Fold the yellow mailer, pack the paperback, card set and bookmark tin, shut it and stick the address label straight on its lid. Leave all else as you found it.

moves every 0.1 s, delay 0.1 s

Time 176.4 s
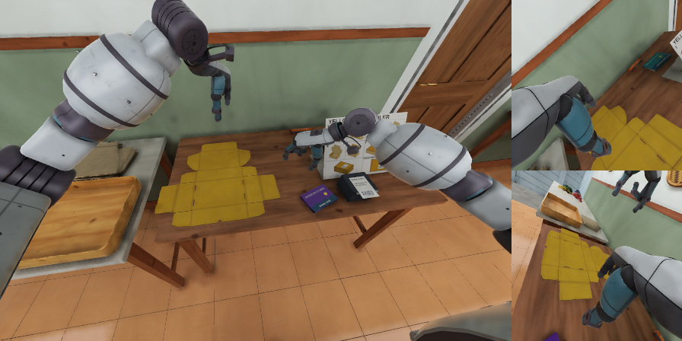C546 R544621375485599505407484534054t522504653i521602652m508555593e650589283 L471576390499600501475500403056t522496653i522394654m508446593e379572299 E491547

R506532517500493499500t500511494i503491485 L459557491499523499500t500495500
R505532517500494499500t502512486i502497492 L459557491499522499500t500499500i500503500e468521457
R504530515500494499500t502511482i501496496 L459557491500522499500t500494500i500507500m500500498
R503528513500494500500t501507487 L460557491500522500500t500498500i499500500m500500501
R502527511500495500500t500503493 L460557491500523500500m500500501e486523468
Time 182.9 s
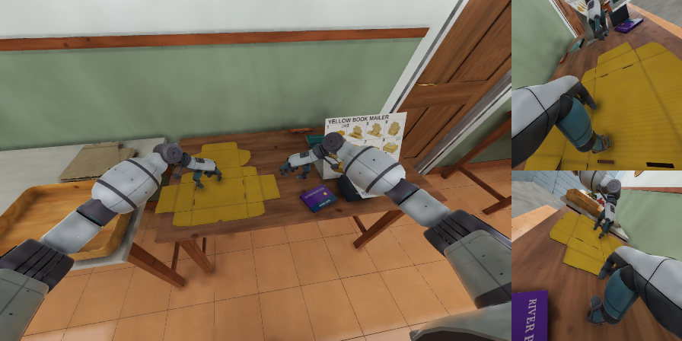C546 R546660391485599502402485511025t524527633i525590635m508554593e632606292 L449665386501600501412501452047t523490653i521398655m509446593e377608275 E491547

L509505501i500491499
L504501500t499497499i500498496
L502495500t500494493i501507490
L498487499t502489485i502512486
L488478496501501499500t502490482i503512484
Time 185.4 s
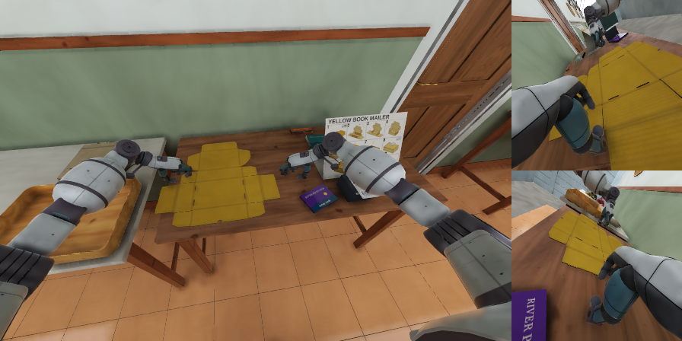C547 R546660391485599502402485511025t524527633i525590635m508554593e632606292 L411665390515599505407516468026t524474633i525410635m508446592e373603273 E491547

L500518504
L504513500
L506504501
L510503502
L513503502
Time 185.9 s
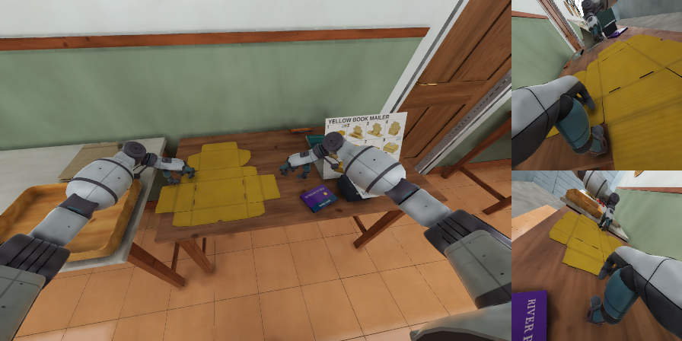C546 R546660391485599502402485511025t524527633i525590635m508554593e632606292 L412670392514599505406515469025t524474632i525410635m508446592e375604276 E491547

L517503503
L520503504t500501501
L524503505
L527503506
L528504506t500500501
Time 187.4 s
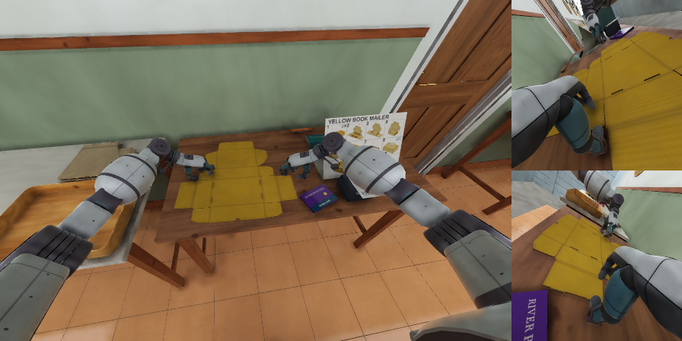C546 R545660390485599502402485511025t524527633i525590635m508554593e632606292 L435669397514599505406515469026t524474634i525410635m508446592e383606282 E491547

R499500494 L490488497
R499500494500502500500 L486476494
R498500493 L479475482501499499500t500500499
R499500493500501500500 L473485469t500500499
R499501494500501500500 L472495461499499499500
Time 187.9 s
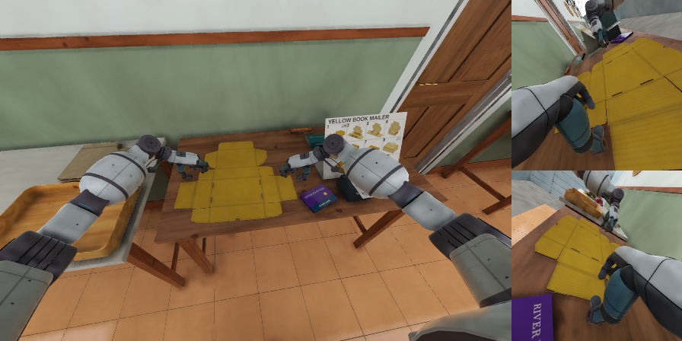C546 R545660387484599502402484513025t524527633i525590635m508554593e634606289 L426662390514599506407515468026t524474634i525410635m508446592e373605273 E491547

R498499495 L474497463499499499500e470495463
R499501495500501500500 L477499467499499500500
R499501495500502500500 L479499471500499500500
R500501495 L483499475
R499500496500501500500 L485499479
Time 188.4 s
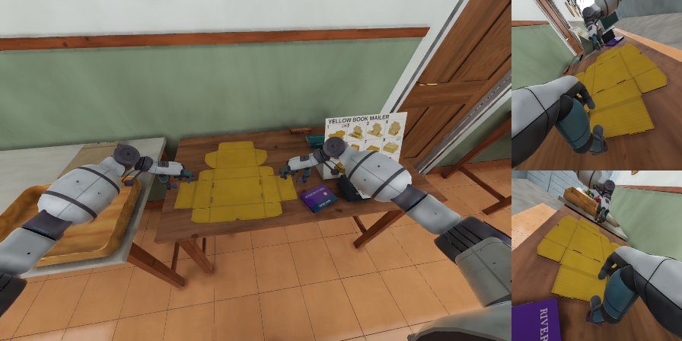C546 R544660384485599503403484516025t524527633i525590635m508554593e636606287 L415660374514599506407516466026t525474633i525410635m508446592e361602257 E491547

L491499488
L496501495
R500501500 L500501500499500500500
hold
hold
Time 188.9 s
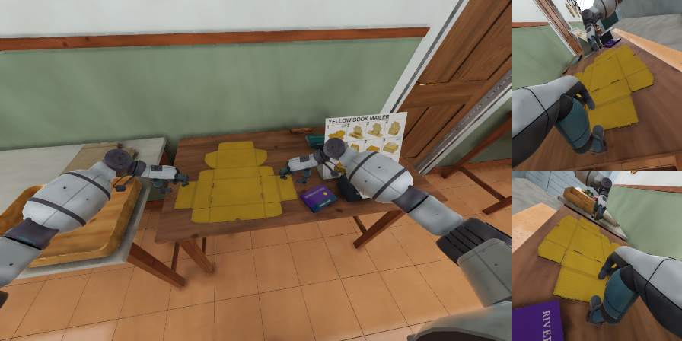C546 R544660384485599503403484516025t524527633i525590635m508554593e637606286 L413660371515599506407516466026t525474633i525410635m508446592e359601253 E491547

Le497495501
Le493487502
Le490481503
Le489479504
Le490479504
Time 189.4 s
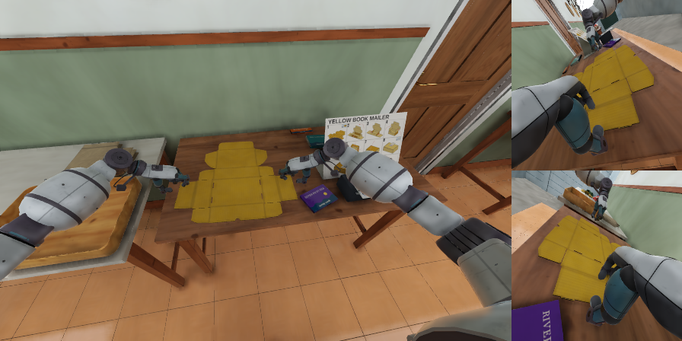C546 R544660384485599503403484516025t524527633i525590635m508554593e637606286 L413660371514599506407515466026t525474633i525410635m508446592e356595255 E491547

Le492482504
hold
hold
R500500500
hold
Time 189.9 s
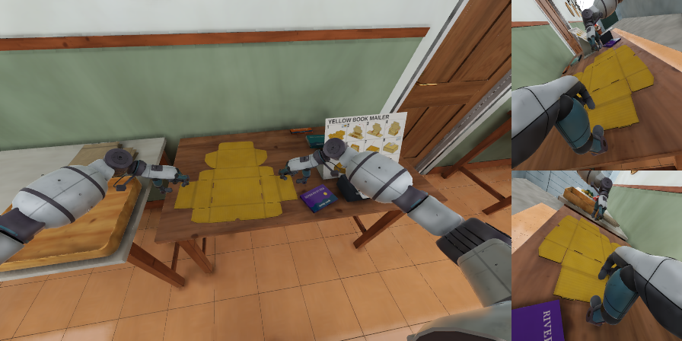C546 R544660384485599503403484516025t524527633i525590635m508554593e637606286 L412660371514599506407516466026t525474633i525410635m508446592e354591256 E491547

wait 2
R500509500 L501509500
R499518500 L502518500
R499522499 L503522500
R499518500 L502517501500499500500
R500514500 L501513500
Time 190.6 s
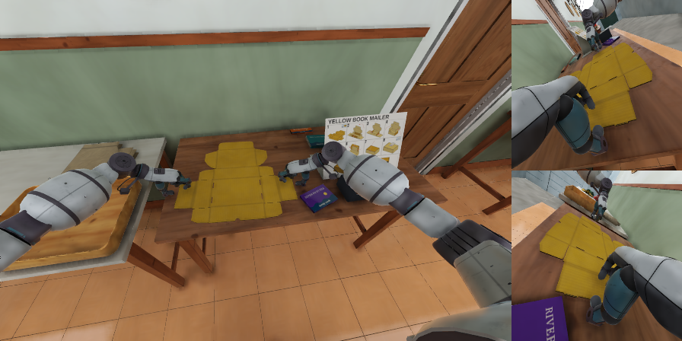C546 R544666384484599503403484516025t524527633i525590635m508554593e635609285 L413666371515599505407516466026t525474633i525410635m508446592e356594256 E491547

R500511499 L501511499e502502501
R500505499 L501506500500500500500e501499502
Rt500499501
R499504500
R499504500t501498502
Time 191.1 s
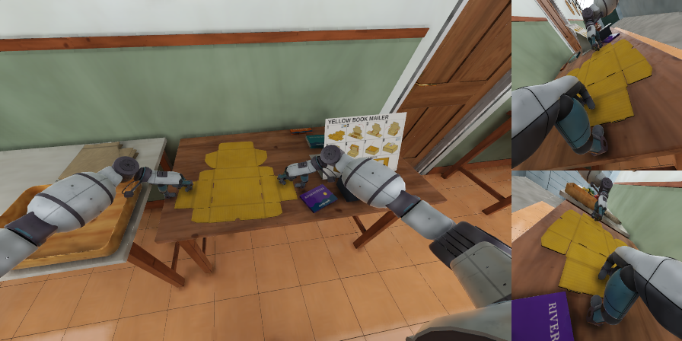C546 R544669384485599503402485516025t524527632i525590635m508554593e634610286 L413670371514599505408515465025t524474633i525410635m508446592e356594257 E491547

Lt499501500
R498504500 L502502501
R496503499t501498502 L505503502t499501501
R493503498t501497502 L508502502
R491503498 L509502502
R492504499 L508503501
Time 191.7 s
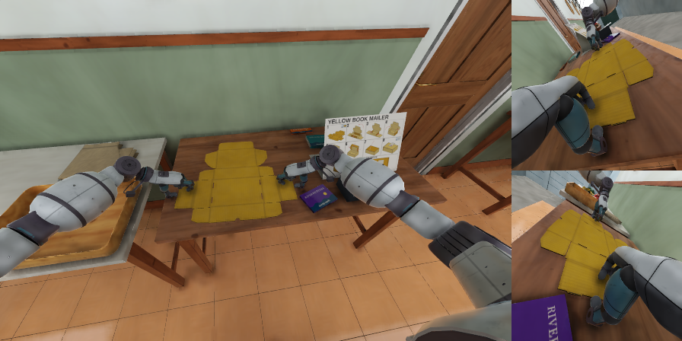C546 R542669384486599503402485516027t523525633i525590635m508554593e634610286 L415670372514599505408515465026t523475633i525410635m508446592e357595258 E491547

L507503501t501500501
R495505499t502501501 L507503501
L507501501
Rt503502500 L506500501t502498499
Rt503503500 L505497501
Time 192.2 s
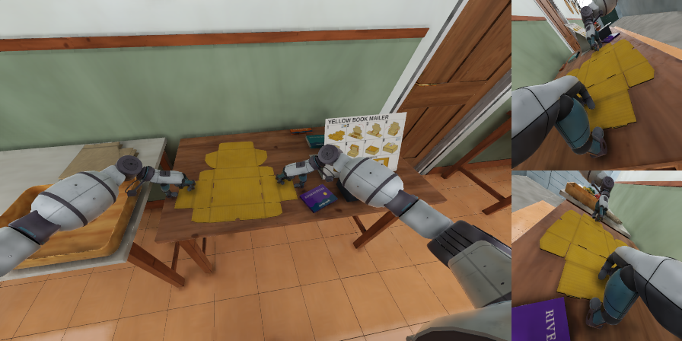C546 R542669384486599503402486516029t523523634i525590635m508554593e634610287 L416669372514599505407515465029t523477635i525410635m508446592e357595258 E491547

L506494501t503496498
Rt503504499 L506490501
Rt502505499 L507487501501500498500t503495497
L508485501501500496500t503494497
Rt503506499 L509484501502501493500t503494496
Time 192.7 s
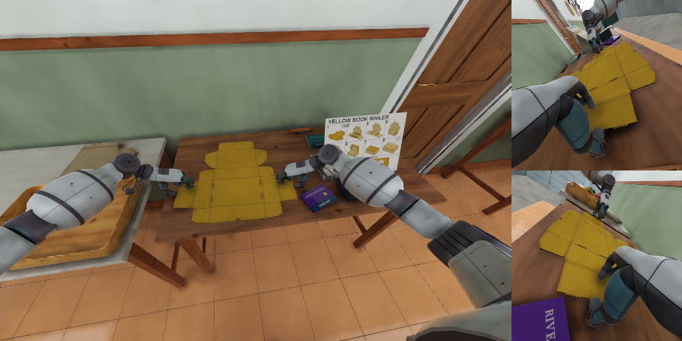C546 R542669384486599503402486516029t524523634i525590635m508554593e634610287 L417664372516599506408517466029t524477635i525410635m508446592e356593257 E491547

L510484501503503489500t503493496
R495505499t503506498 L511485500504504486500t501498499
Rt503507498 L511487499505505484500t500497500i501503499m500500499e504512495
L511488499505505482500m500500498
Rt503507498 L510490499505505481500t500498501m500500497
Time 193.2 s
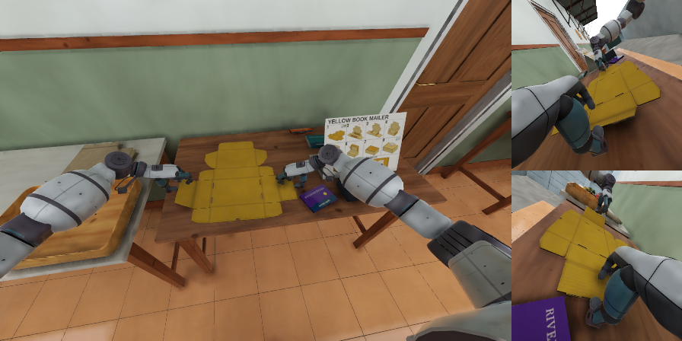C546 R542669384486599503402485516027t524524633i525590635m508554593e633610287 L420655372538592511412539474025t524474632i525412634m508446592e357597255 E491547

L510492500505504480500t500497500i500503500m500500497
Rt503507498 L509495500505504481500t501497501i500504500m500500497
L511498500504504483500t501496501i500504500
L511500500503503486500t501496501i501504499m500500498
L511504500501502492500t501496501i501504499m500500498
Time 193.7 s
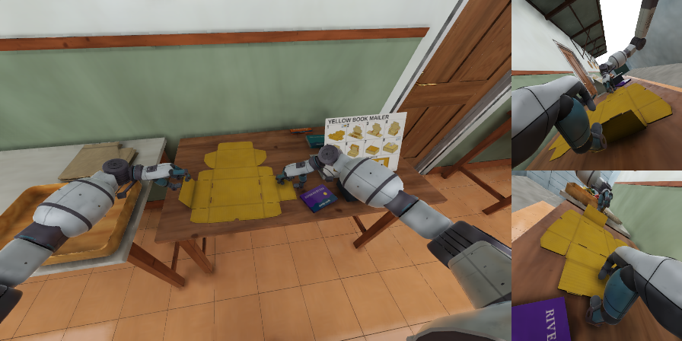C546 R542669384485599503402485516025t525527632i525590635m508554593e633610286 L426650371563576514425565484015t524467630i526417634m508446588e363606256 E491547

Rt502505500 L507510500499501502500t500498501i500505499e501499503
L505513500498501510500t500499502i500505500m500500498
Rt501503501 L502515500497500514500t500498501i500504500m500500499
L500513500497500516500t500499501i500501501
Rt500501501 L498511500497500517500t500499501i500501501m500500501
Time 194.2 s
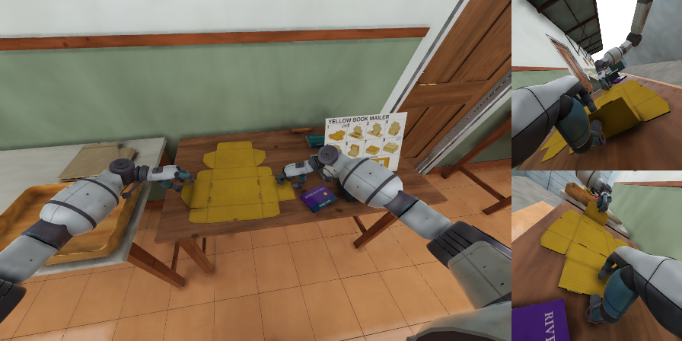C546 R541669384485599503402485516023t526529632i525590635m508554593e633610286 L427656371551585510416552483009t524463632i527423633m509446585e362603257 E491547

L498508500497500515500t500498501i500501501m500500502
Rt500500501 L499505501498500512500t500497500i500502500
Rt499499501 L499503501498500507500t500496499i500503499m500500502
L499502501499500503500t500495499i500504499
Rt499498501
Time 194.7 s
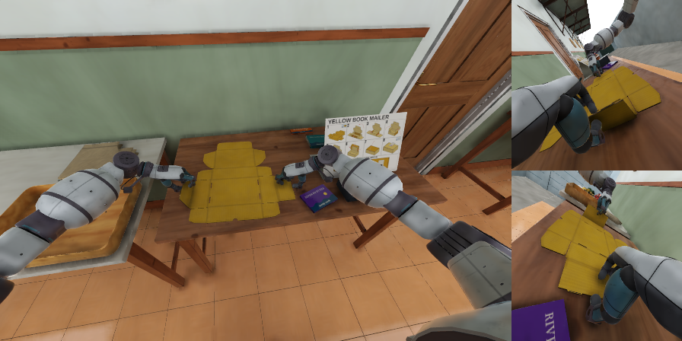C546 R541669384485599503402485516024t525528633i525590635m508554593e633610286 L425658371535593507409536481006t524462633i527426634m509446586e360598259 E491547

Lt500495498i500503499m500500501
Rt499498501 Lt500494498i500504499
Lt501493497i501504499
Rt499497502 Lt501492497i501504499
Lt501491497i501504499m500501500
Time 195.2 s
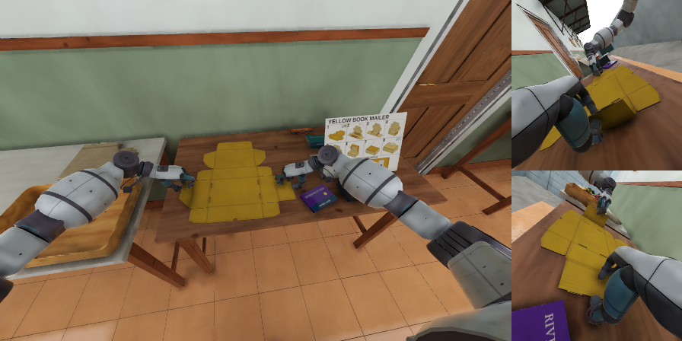C546 R541669383485599503402485516024t524527633i525590635m508554593e633610286 L425658371535593507408536482001t525460633i528431632m509445586e360598259 E491547

Lt500490497m500500499
Lt501489496i500504499
Rt499497501 L502501501t501490496i500504499
Lt501490496i500504499
Rt499497501 Lt501489496i501504499
R503503500 Lt501489495i501505498m500501500
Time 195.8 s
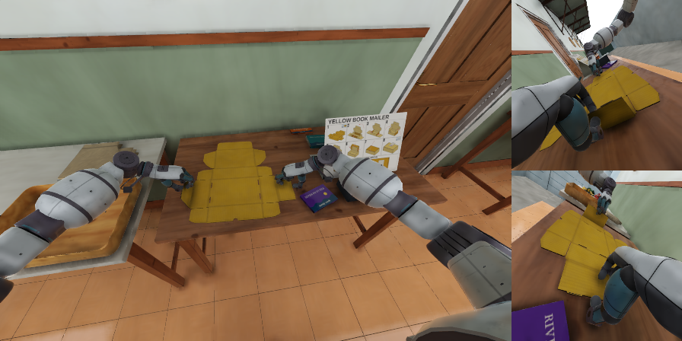C546 R541669383485599503402485516026t524526633i525590635m508554593e633610286 L425658371535593507408536481000t525455633i528435632m509445585e360598259 E491547

R508502501 Lt501488495i501507498
R512498501 L498501500500500498500t501488494i501508497m500500499
R513491501 L490502499501500495500t501487494i501509496e499502496
R507482495500501501500t501498501 L485504498502500492500t502486493i502510495e500504494
R493473482500504502500t501501500 L485505498502500491500m500500499
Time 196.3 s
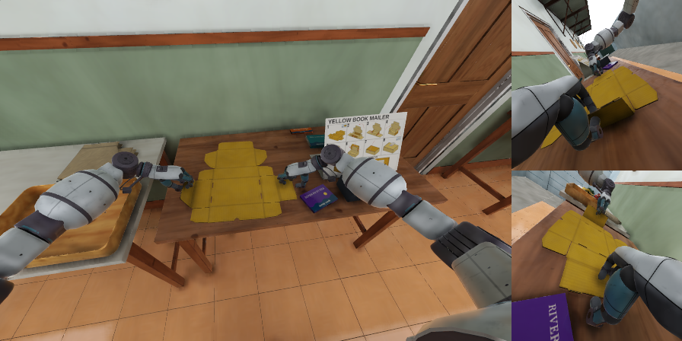C546 R545666383485599503403484516028t523524634i525590635m508554593e636608284 L423658370539592508410540482000t524454633i528435633m509445584e359599258 E491547

R482469467501509503500t501502499 L489506499502500491500t502485492i502512494
R476473456502518505500 L492505499502500492500
R475478453504524507500 L495504499501499493500t502485492i501513493m500500499
R475484455504525508500 L498502499
R476487458504523508500 L500502500500500499500t502485491i500514491m500500498
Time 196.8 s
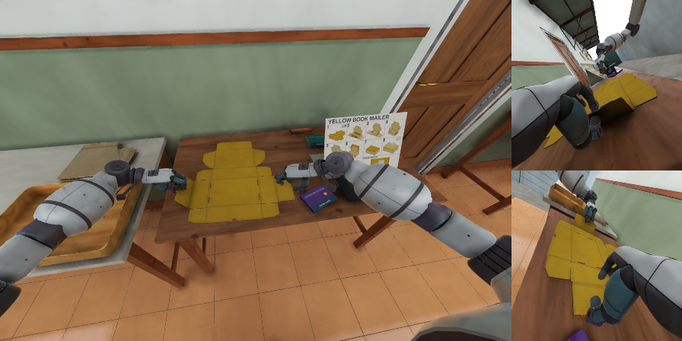C546 R535653366480597511412477541026t524526633i525590635m508554593e650603268 L419660370552585511417553482000t524452633i531435634m509445583e362604257 E491547

R476491463505522508500 L500502500
R475495467506521507500 Lt503484491
R476497471506521506500 Lt504483491i503515490
R477499476507522505500e458561443
R478501479508523504500e452556446 Lt505482490i504516489m500499499
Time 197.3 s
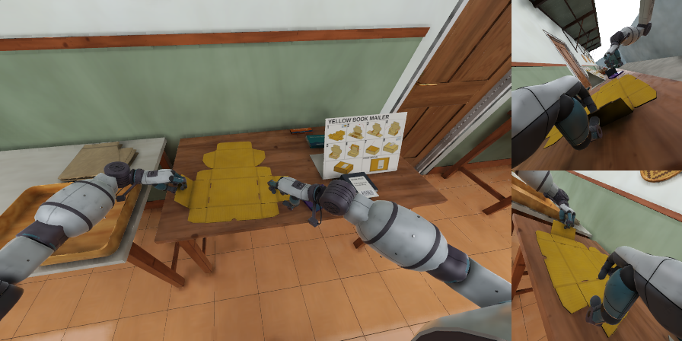C546 R524649350475593528436462568026t524526633i525590635m508554593e641623243 L419660370553584511417554483000t523453633i528434634m509445581e362604257 E491547

R477502481509524504500e447551448
R475504482509524504500e439548449 Lt505481489i504517488
R473505482509525504500e433545450
R472507484510525503500e429539454 Lt505480489i504518488m500500499
R471508486510525503500e429532460
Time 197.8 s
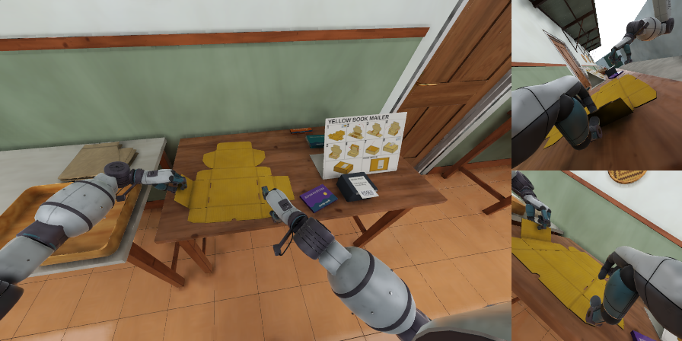C546 R512649341484585550472448580026t524526633i525590635m508554593e612645219 L419660370553584511417554483000t523453633i528434634m509444580e362604257 E491547

R468512488510525502500e431526470
R464516490510524501500e430522478
R463518493510521500500e434518487
R465518497509517499500e446513499
R475514499506512499500e465508508
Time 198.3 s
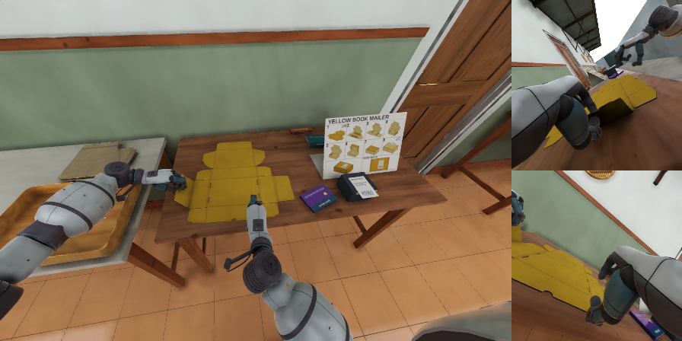C546 R498654337504575566506434575026t524526633i525590635m508554593e581655209 L419660370553584511417554483000t523453633i528434634m509444579e362604257 E491547

R488507500503506499500e484504508
R497503500
hold
Li504519487m500500499
hold
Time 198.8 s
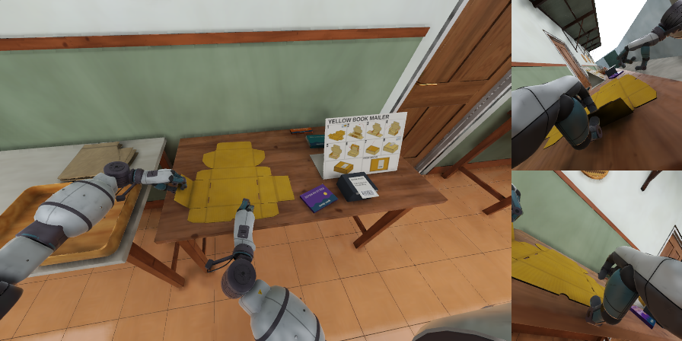C546 R493657337510572569511430571026t524526633i525590635m508554593e576656211 L419660370553584511417554483000t523453633i528434634m509444579e362604257 E491547

R500500501 L500501501500500501500
R499501503e501500506 L500494501499500503500
R498502504500501500500e503501513 L500485502499501505500
R498505504e506500516 L503469503499500509500
R499507503e508500514 L508458502498500512500
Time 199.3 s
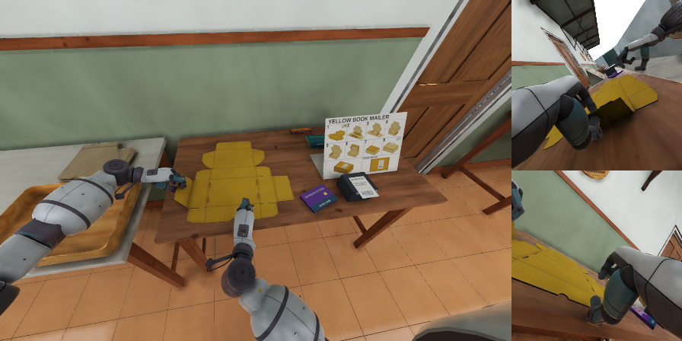C546 R492657338511572569511430571026t524526633i525590635m508554593e578657214 L419656371549587509415550483000t523453633i528435634m509444578e360600257 E491547

R500506502e506499510 L513448501497500513500
R501504502 L515448501497500513500
L514455501498500511500
R500500503 L511467501498500509500
L506483500
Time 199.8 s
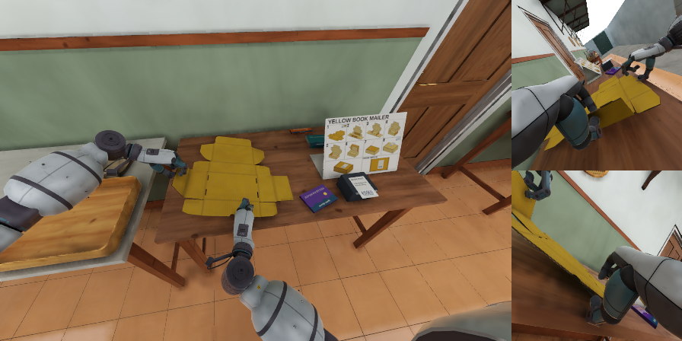C546 R492660339511572569511430571026t524526633i525590635m508554593e579657217 L424633371529595506406530481000t523453633i528435634m509444578e353586260 E491547

Lt506481490i504519486
hold
hold
hold
R499501507
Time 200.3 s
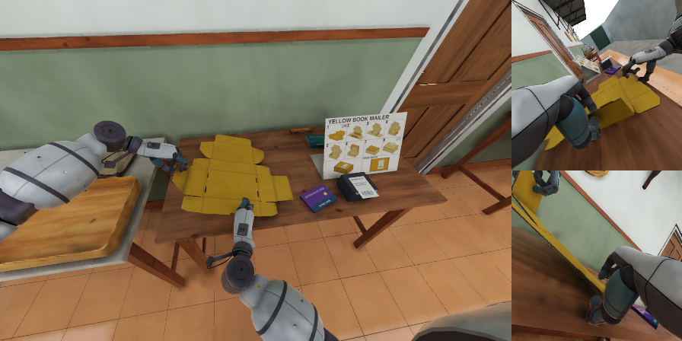C546 R492659339511572569511431571026t524526633i525590635m508554593e579657218 L425630371527596505406527481000t523453633i528435634m509444578e354585261 E491547

R499501515
R498501523 L500500501
R498502526 L500501501
R498502525 L499503501
R499502520e497501516 L497508500500501499500e499501498
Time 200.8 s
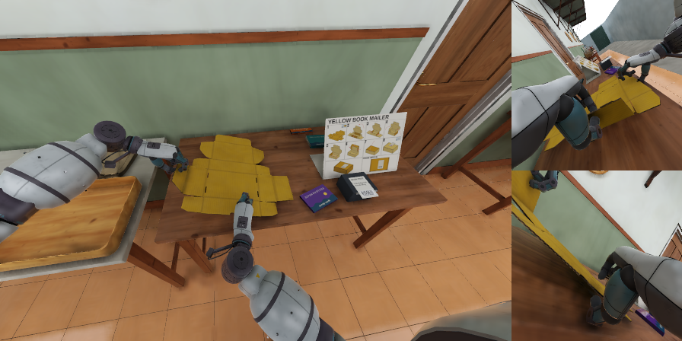C546 R491659348511572568511431571026t524526633i525590635m508554593e576658224 L425631371527596505406528481000t523453633i528435634m509444578e354585261 E491547

R499502511 L492521499501501495500e501509495
R500502505 L488535499502500491500e505519491
L486546499502500488500e510528490
L486548499503500487500e513530493
L489545499503500489500e514528495
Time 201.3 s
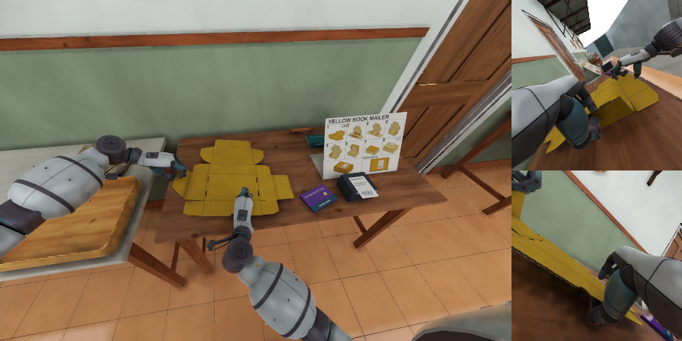C546 R491659352510572568511431572026t524526633i525590635m508554593e575658227 L421645371540591507410540482000t523453633i528435634m509444578e357595258 E491547

L493535500502500491500e513522498
L497519501
L499508500
hold
hold
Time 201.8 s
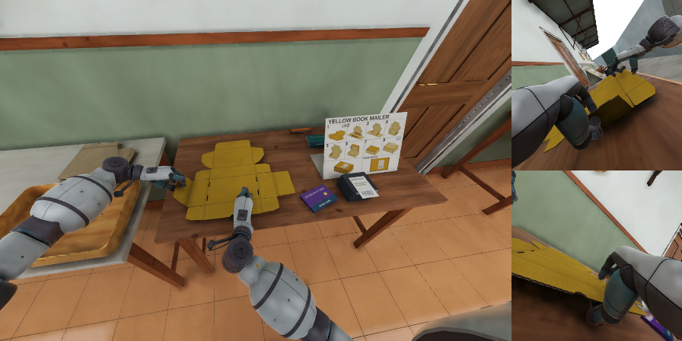C546 R491659352510573568511431572026t524526633i525590635m508554593e575658227 L419656371550586509415550483000t524453634i528435634m509444578e361601258 E491547

Li504519485
hold
Rt501499501
hold
Rt501499500
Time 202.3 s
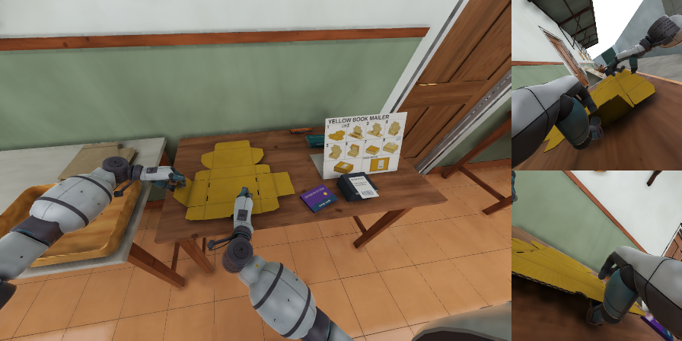C546 R491659352510572568511431572026t524526634i525590635m508554593e575658227 L419657371549587509415550483000t525453634i528435634m509444578e361601258 E491547

L500502501t503489495i502511493
L499503501501499499500t500499499i500501499
L499503500t500501500i500499500
L499502500500500499500
L498499500t500501500i500499500
